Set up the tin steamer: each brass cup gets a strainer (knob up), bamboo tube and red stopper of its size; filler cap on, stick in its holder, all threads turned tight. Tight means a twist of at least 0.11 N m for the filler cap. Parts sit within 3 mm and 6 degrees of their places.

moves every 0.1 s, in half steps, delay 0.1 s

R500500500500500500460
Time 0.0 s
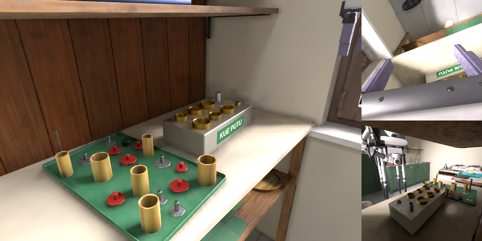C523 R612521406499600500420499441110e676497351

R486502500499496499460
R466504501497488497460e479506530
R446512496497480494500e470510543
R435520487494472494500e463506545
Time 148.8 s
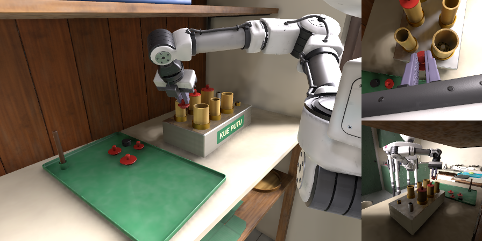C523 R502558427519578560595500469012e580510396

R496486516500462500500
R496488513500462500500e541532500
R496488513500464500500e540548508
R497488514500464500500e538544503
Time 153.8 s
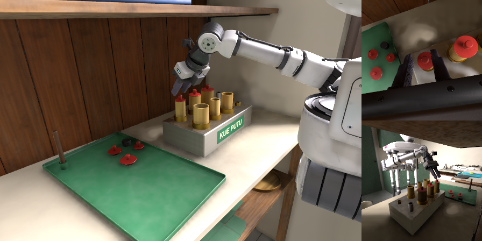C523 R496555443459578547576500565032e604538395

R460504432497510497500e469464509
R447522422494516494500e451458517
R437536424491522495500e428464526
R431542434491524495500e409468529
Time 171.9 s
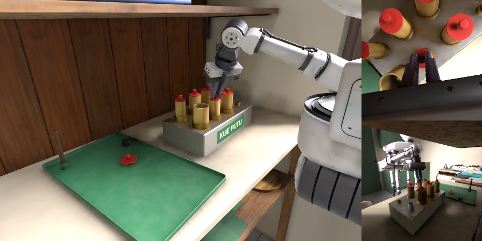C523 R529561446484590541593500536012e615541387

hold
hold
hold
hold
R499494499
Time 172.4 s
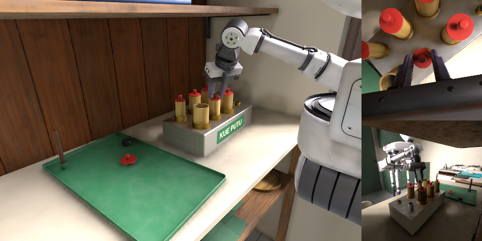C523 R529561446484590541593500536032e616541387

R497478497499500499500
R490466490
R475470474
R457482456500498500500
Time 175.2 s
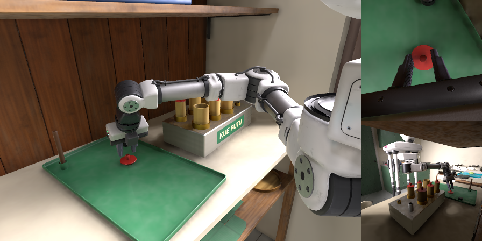C523 R454596409478590537586500552032e556542408

R500512500
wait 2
R500498500500500500467
hold
R500500500
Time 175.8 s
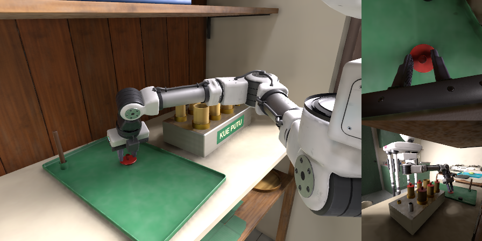C523 R454599409477590537586500552032e556545408

hold
hold
hold
hold
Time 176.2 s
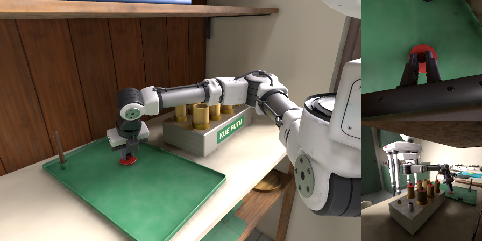C523 R454599409477590537586500552012e556545408

hold
R504488501
R513468504
R531448508
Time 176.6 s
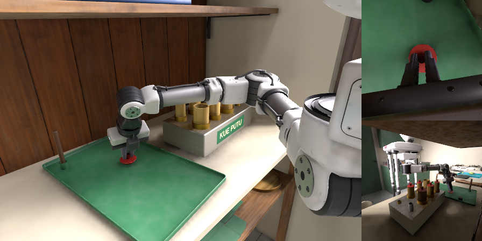C523 R455597409477590537586500552012e556544408

R554434516
R571430521e573462490
R581430522499500499500
R583432524
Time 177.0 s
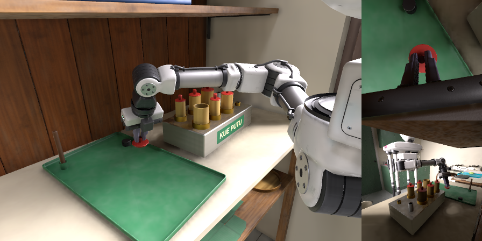C523 R468583413477590537586500552012e568538407

R583432524
R583432524
R583432524e576478470
R583432524
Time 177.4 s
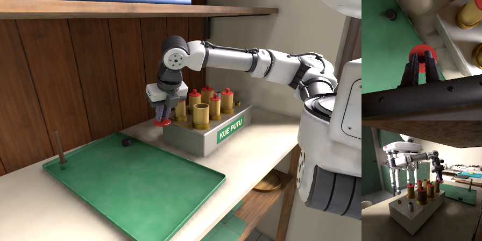C523 R486567418477590537586501552012e586534402

R583434524
R585444524
R587458525e566502463
R575480522e556508468
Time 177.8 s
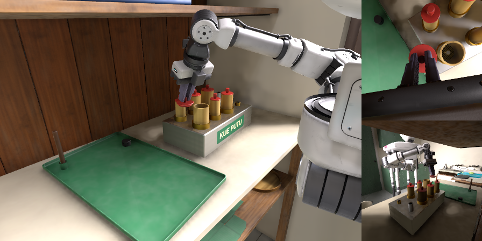C523 R504554423477590537586501552012e601531395

R551504516e541516478
R526514508
R509508503
R503502500
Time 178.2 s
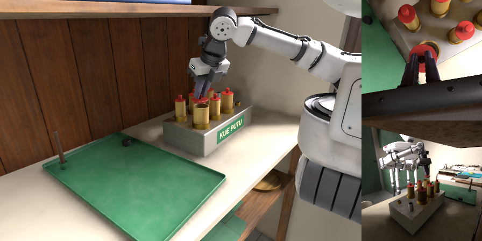C523 R514554426477590537586500552012e610534390

hold
hold
R503506514
R506512525
R505516521
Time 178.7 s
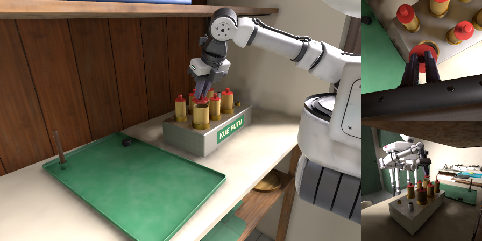C523 R514555427477590537586500552012e611535390

R502518507
R500522500
R500524500
R500524500
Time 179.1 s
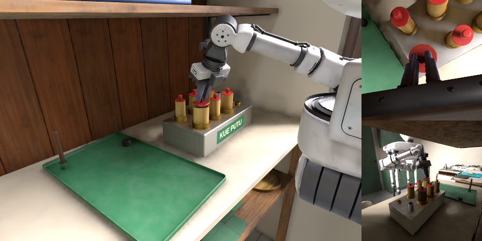C523 R515559430477590537586500552012e611538390

R500520500
hold
hold
R500508500
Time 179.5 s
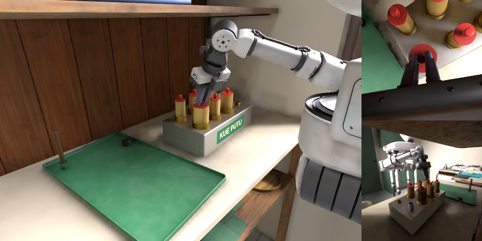C523 R515561430477589538586500552012e612539390

R500502500
hold
hold
R500502500499500499534
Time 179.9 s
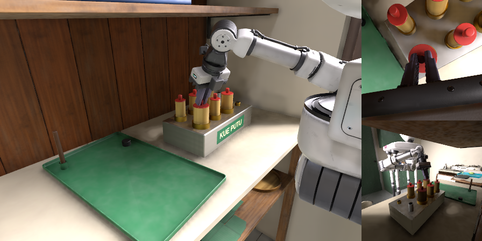C523 R515561430477590537586500552012e612539390

hold
hold
hold
hold
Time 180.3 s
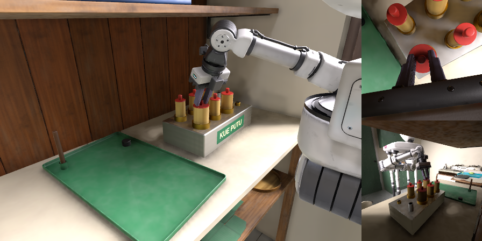C523 R515561430477590537586500552030e611539390

hold
R499496499e499490499
R499478499e496480499
R496460496e492472500
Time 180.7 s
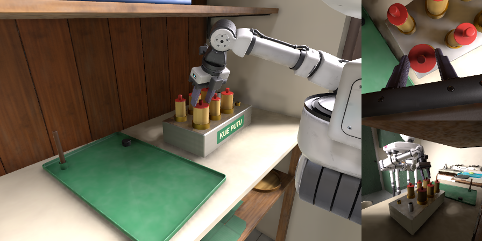C523 R515561430478590537586500552046e611539390

R484460482
R470476465
R451498450497506497500
R435516438493512496500e441466527
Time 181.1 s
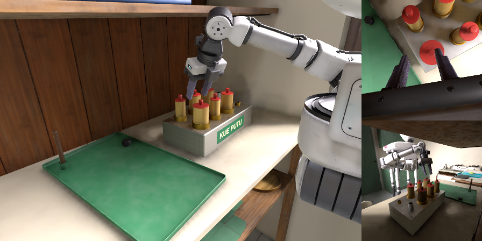C523 R510554424478590537586500551046e608533391

R426532438491516495500e427464530
R425540442490520496500e416474533
R421546452487522496500e407482533
R417550462484524496500e399488531
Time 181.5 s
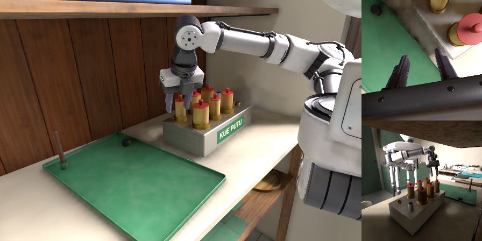C523 R494561411486594533592500539046e593526398

R415544476483528495500
R415534491482530496500
R415526508480530498500
R417520526480530498500
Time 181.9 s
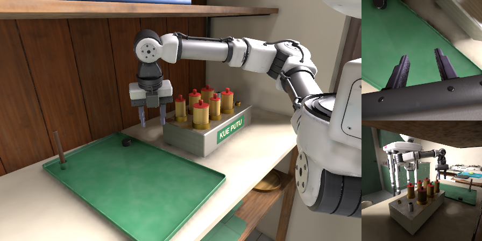C523 R476570407496598521598500519046e570525404

R420518546482528499500e410514505
R425520561483526500500e417516500
R432522574486524500500e419524498
R440522581487520502500e422526495
